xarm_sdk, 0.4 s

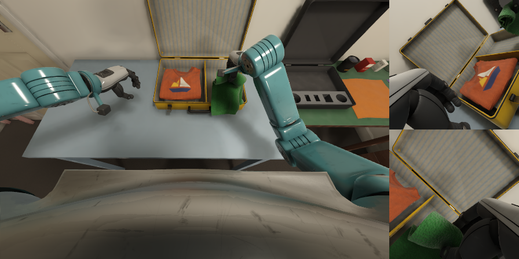R 534 -137 167, 13 0 -99, 99 0 13, 14, tips 16 33 124, 21 61 125, 5 62 125. L 451 228 178, 24 -10 -97, -89 38 -26, 28, tips 15 -25 124, 21 -68 125, 4 -69 125. Base. Head 1 66. Camera 129 1 554, 41 0 -91, 1 -100 0
right.set_servo_cartesian([534.4, -136.5, 166.6, 172.8, -0.1, 90.1])
right.set_gripper_position(120)
right.move_thumb(15.7, 32.9, 123.7)
right.move_index(21.2, 61.4, 124.8)
right.move_middle(4.6, 61.6, 125.2)
left.set_servo_cartesian([451.2, 228.1, 177.6, -165.0, 0.2, -113.0])
left.set_gripper_position(251)
left.move_thumb(15.2, -25.1, 124.1)
left.move_index(21.1, -67.9, 125.1)
left.move_middle(3.7, -68.8, 125.4)
base.move(0.0, 0.0, 0.0)
head.move(0.5, 66.1)

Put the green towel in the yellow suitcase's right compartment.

right.set_servo_cartesian([565.3, -137.3, 148.6, 175.3, 0.0, 90.0])
right.set_gripper_position(0)
right.move_thumb(16.6, 43.3, 120.5)
right.move_index(20.8, 53.8, 122.4)
right.move_middle(4.7, 57.8, 123.8)
left.set_servo_cartesian([451.1, 227.8, 177.4, -165.0, 0.1, -113.0])
left.set_gripper_position(250)
left.move_thumb(15.1, -24.7, 124.3)
left.move_index(21.2, -67.8, 125.1)
base.move(0.0, 0.2, 0.0)
